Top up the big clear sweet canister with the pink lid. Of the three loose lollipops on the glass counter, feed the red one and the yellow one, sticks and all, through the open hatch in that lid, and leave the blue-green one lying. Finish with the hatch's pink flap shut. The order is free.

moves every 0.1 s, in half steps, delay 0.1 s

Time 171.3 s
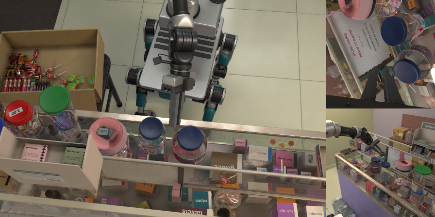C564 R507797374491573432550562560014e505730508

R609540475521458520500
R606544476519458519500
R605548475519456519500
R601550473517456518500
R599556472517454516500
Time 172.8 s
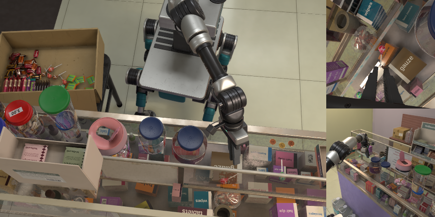C564 R557837355513591460462542583014e516770465

R504518493500494500500
hold
R498500499
hold
hold
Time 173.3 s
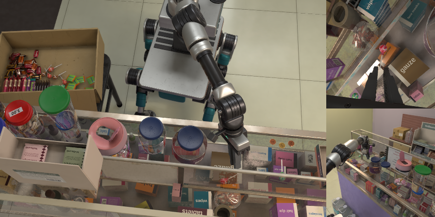C564 R558840354515591461459541581014e516772464

hold
R503512495
R506524489
R507542483
R507550479
R507552479
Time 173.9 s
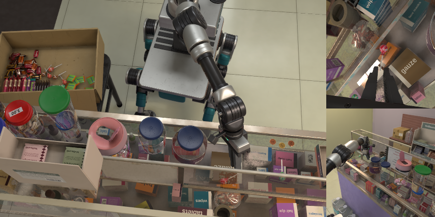C564 R559844352515591461459541581014e518777462

R506546480
R506534485
R504524488
hold
hold
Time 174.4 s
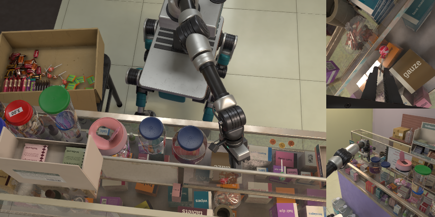C564 R560852349515591461459541581014e521783459

hold
hold
R500502500500500500486
hold
hold
R500500500
